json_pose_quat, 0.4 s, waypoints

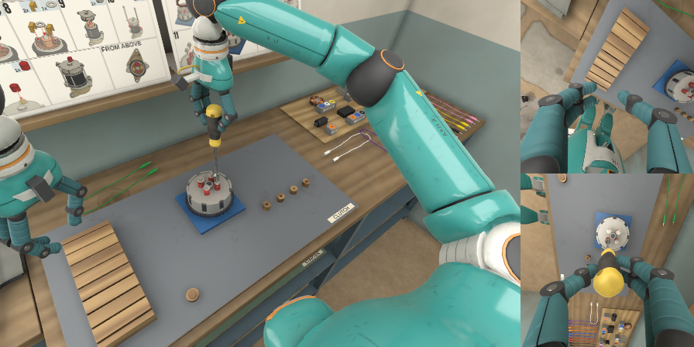R 561 -116 322, 0 -2 -100, 98 18 0, 23, tips 0 -21 145, 12 20 146, -12 18 147. L 478 209 292, 0 0 -100, 50 -87 0, 30, tips 0 24 145, 12 -23 147, -12 -23 147. Base. Camera 130 133 692, 50 -47 -73, -60 -79 9
{"right": {"position": [0.561, -0.116, 0.322], "rotation": [0.006, 0.640, 0.768, -0.007], "gripper": 0.023, "thumb": [0.000, -0.021, 0.145], "index": [0.012, 0.020, 0.146], "middle": [-0.012, 0.018, 0.147]}, "left": {"position": [0.478, 0.209, 0.292], "rotation": [0.000, -0.967, -0.257, 0.002], "gripper": 0.030, "thumb": [0.000, 0.024, 0.145], "index": [0.012, -0.023, 0.147], "middle": [-0.012, -0.023, 0.147]}, "base": [0.000, 0.000, 0.000]}

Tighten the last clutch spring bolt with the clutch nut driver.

{"right": {"position": [0.561, -0.115, 0.319], "rotation": [0.005, 0.863, 0.506, -0.011], "gripper": 0.008, "thumb": [0.000, -0.008, 0.141], "index": [0.012, 0.009, 0.142], "middle": [-0.012, 0.009, 0.143]}, "left": {"position": [0.479, 0.209, 0.292], "index": [0.012, -0.022, 0.147]}}
